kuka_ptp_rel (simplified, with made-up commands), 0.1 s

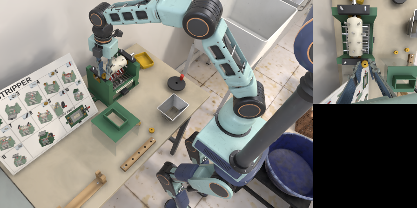R joints -30 37 -15 81 10 63 88, 562 197 950, 0 1 -100, -96 -27 0, 23. Torso joints 319. Base. Camera -7 683 1749, 31 -52 -80, -75 -64 13

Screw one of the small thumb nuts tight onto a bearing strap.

PTP_REL {A1 -1.85, A2 0.02, A3 -2.63, A4 0.58, A5 1.62, A6 -0.42, A7 10.62}
GRIP(0.7)
